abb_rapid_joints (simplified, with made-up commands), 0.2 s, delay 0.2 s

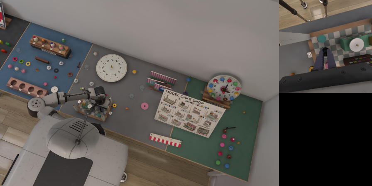R joints -88 98 106 142 -90 -80 -52, 479 100 44, -17 0 -98, 0 100 0, 11. Torso joints 649. Base. Camera 99 -262 1643, 34 9 -94, 34 -94 3
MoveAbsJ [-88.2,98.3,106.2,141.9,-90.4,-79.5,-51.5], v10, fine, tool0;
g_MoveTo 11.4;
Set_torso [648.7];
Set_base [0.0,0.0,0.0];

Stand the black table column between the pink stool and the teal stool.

MoveAbsJ [-88.2,98.3,106.2,141.9,-90.4,-79.4,-51.6], v10, fine, tool0;
g_MoveTo 23.4;
Set_base [-0.1,0.1,0.0];
